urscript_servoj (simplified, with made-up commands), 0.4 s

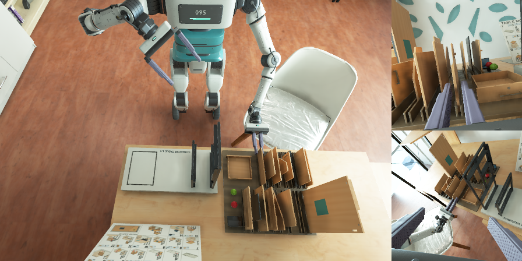R joints 99 48 -65 104 104 -71 -131, 505 -72 501, 38 65 -66, 35 -76 -55, 128. L joints 33 34 -72 52 -91 -44 -21, 672 323 54, 100 -4 0, -4 -100 0, 20. Torso joints 380. Base. Camera 1059 -42 1108, -44 2 -90, 1 100 2
right: servoj([1.7326, 0.8304, -1.1283, 1.8150, 1.8096, -1.2346, -2.2874])
right: rq_move(0)
left: servoj([0.5791, 0.5913, -1.2641, 0.9047, -1.5933, -0.7718, -0.3660])
left: rq_move(216)
set_torso([0.380])
set_base([0.000, 0.000, 0.0000])

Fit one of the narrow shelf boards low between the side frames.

left: servoj([0.5809, 0.5900, -1.2649, 0.9006, -1.5944, -0.7706, -0.3634])
left: rq_move(255)
